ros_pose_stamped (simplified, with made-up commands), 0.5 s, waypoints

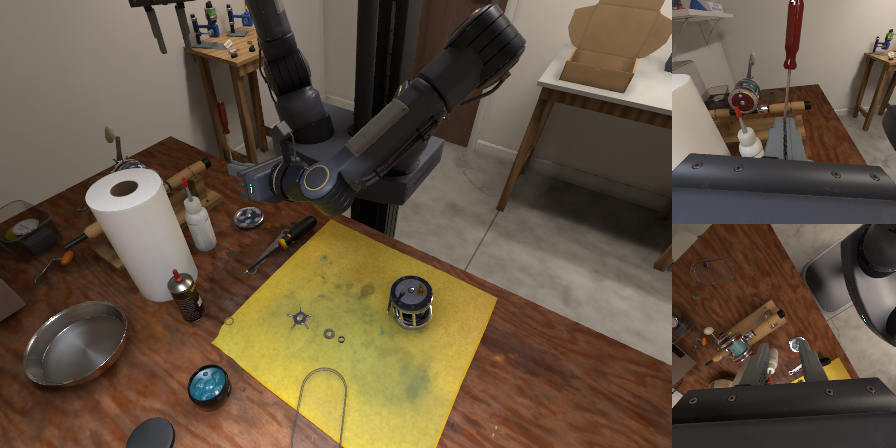R 407 -177 350, 0 1 -100, -87 50 0, 36. L 486 25 182, -1 -98 -22, -98 5 -18, 2. Base. Camera 863 514 594, -60 -41 -69, -56 83 0
right_pose: {position: {x: 0.4072, y: -0.1768, z: 0.3503}, orientation: {x: -0.501, y: 0.865, z: 0.002, w: 0.003}}
right_gripper: {position: 0.0360}
left_pose: {position: {x: 0.4857, y: 0.0255, z: 0.1821}, orientation: {x: 0.494, y: -0.604, z: 0.478, w: 0.403}}
left_gripper: {position: 0.0017}
base: {forward: 0.0000, left: 0.0000, turn_left: 0.000}

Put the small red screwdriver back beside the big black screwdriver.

right_pose: {position: {x: 0.3975, y: -0.2052, z: 0.3523}, orientation: {x: -0.501, y: 0.865, z: 0.001, w: 0.000}}
left_pose: {position: {x: 0.5244, y: 0.0398, z: 0.1621}, orientation: {x: 0.432, y: -0.788, z: 0.381, w: 0.216}}
left_gripper: {position: 0.0003}
base: {forward: 0.0000, left: 0.0001, turn_left: 0.000}
